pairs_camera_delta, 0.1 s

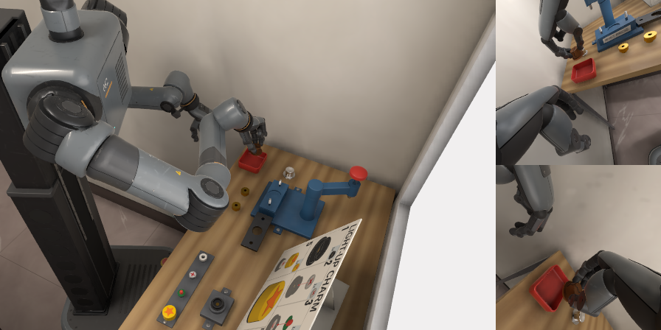R 25 -63 1240, 26 75 60, 33 -66 68, 20, tips 17 28 123, 25 65 125, 6 64 124, -14 43 57. L -146 -89 1325, -17 70 69, -98 -7 -17, 40, tips 17 -18 123, 26 -75 124, 6 -75 125, -13 -40 67. Base. Camera 932, 6 -70 -71

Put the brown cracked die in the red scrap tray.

R: position x=-7 y=+3 z=+22 rotation rx=+0.0 ry=+0.3 rz=+0.4 grip=-15 thumb thumb_x=+2 thumb_y=+22 thumb_z=-7 index index_x=-1 index_y=-10 index_z=-3 middle middle_x=+0 middle_y=-11 middle_z=-4 ring ring_x=+0 ring_y=+0 ring_z=+0 | L: position x=+0 y=+0 z=+0 grip=+1 thumb thumb_x=+0 thumb_y=+0 thumb_z=+0 index index_x=+0 index_y=+0 index_z=+0 ring ring_x=+0 ring_y=+0 ring_z=-1 | base forward=+0 left=+0 turn_left=+0.0
